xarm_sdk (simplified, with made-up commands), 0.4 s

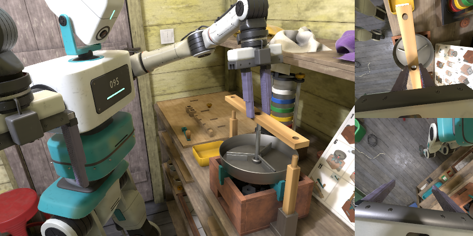R 240 -400 1137, 0 0 -100, 34 94 0, 128. L 554 21 1137, 11 -17 -98, 84 55 0, 36. Base. Camera 557 -632 1403, -30 87 -40, 95 30 -7
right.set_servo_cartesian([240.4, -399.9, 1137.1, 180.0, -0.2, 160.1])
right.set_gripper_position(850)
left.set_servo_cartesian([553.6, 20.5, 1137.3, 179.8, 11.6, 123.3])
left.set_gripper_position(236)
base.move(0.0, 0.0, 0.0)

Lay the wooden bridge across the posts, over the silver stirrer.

right.set_servo_cartesian([240.2, -399.6, 1137.3, 179.9, -0.2, 160.1])
left.set_servo_cartesian([557.6, 19.2, 1132.9, 179.8, 12.0, 123.1])
left.set_gripper_position(161)
